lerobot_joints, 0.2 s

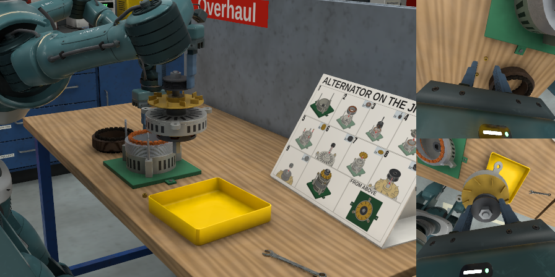R joints 115 58 -90 120 -67 102 -156, 359 -225 297, -1 0 -100, 65 -76 0, 57. L joints 106 35 -129 100 -81 60 153, 460 184 64, 0 1 -100, -100 -9 0, 36. Torso joints 407. Base. Camera -105 -1289 547, 43 85 -31, 89 -45 1
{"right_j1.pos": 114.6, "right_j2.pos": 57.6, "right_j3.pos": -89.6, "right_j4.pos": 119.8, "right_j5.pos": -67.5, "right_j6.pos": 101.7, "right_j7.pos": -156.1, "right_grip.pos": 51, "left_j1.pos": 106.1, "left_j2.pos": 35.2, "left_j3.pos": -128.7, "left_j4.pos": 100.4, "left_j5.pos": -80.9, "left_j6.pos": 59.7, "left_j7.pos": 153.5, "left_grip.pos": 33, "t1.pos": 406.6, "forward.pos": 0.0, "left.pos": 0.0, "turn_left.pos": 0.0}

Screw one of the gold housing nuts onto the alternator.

{"right_j1.pos": 115.4, "right_j2.pos": 56.3, "right_j3.pos": -88.9, "right_j4.pos": 119.1, "right_j5.pos": -66.4, "right_j6.pos": 102.3, "right_j7.pos": -155.2, "right_grip.pos": 43, "left_j1.pos": 105.6, "left_j2.pos": 35.2, "left_j3.pos": -128.9, "left_j4.pos": 100.4, "left_j5.pos": -81.5, "left_j6.pos": 59.1, "left_j7.pos": 153.6, "left_grip.pos": 33, "t1.pos": 407.5, "forward.pos": -0.1, "left.pos": 0.0, "turn_left.pos": 0.0}
